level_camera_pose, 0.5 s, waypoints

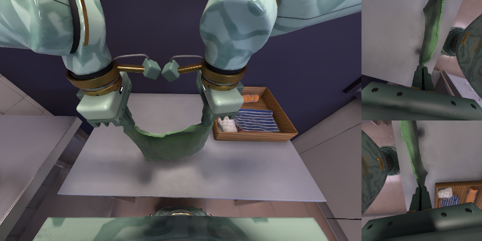R 66 243 190, -1 100 3, -16 -3 99, 3. L -129 242 177, 1 100 3, 5 3 -100, 3. Base. Head 0 52. Camera 1337, 0 79 62, 100 0 0
R516561298499600503484497599003 L468561294501600503505503400003 B500500500 E500500

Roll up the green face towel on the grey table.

R519557291501600503501497600000 L470557292500600503500503400001 E501500
